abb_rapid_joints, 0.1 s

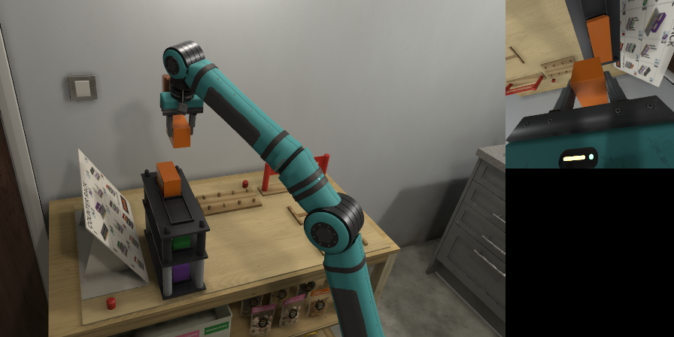R joints -42 20 44 -6 108 34, 632 488 441, 17 2 -98, -10 99 0, 50. Camera -411 613 985, 80 -28 -53, -26 -96 10
MoveAbsJ [-42.3,19.6,44.3,-6.2,107.6,34.0], vmax, fine, tool0;
g_MoveTo 49.6;

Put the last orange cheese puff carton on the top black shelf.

MoveAbsJ [-46.5,15.0,49.4,-6.8,107.6,37.5], vmax, fine, tool0;
g_MoveTo 48.3;
